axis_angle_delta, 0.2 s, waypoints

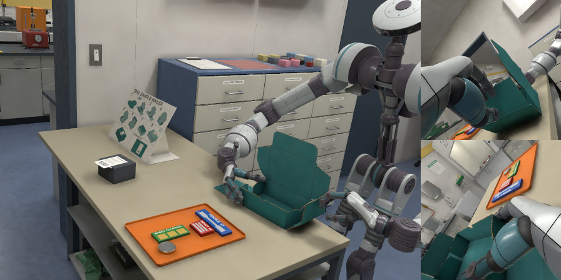R 636 -82 47, -33 92 -19, 94 32 -12, 119, tips 45 -16 150, 29 134 152, 6 130 155. L 533 226 100, 32 -77 -56, -21 52 -83, 26, tips 21 -35 153, 30 -81 155, 6 -81 154. Base. Camera 1571 1039 759, -51 -79 -33, -85 51 9

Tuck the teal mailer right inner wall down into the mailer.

right position: -0.2 0.0 -0.6; rotation: 0.20 -0.98 0.00 2.5; thumb: -0.7 0.2 0.2; index: 0.1 0.2 -0.1; middle: 0.0 0.0 0.0
left position: 0.0 0.0 -0.1; rotation: 0.36 0.93 -0.09 0.2; gripper: 2.6; thumb: 0.0 0.0 0.0; index: 0.0 0.0 0.0; middle: 0.0 0.0 0.0
